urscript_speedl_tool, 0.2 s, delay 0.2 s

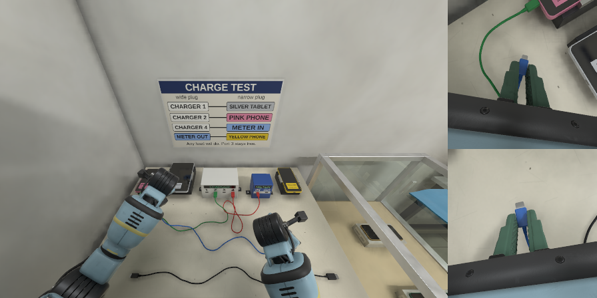R 225 577 268, 50 80 32, 54 0 -84, 15. L -290 547 380, -49 84 23, 66 18 73, 11. Base. Camera 632, 0 59 81, 100 0 0

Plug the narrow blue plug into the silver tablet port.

speedl(in_tool([-0.036, -0.169, -0.064, 0.42, 0.03, -0.59]), a=5) # right
rq_move(255) # right
speedl(in_tool([0.005, 0.028, -0.002, -0.51, 0.00, 0.38]), a=5) # left
rq_move(255) # left
set_base([0.000, 0.000, 0.00])
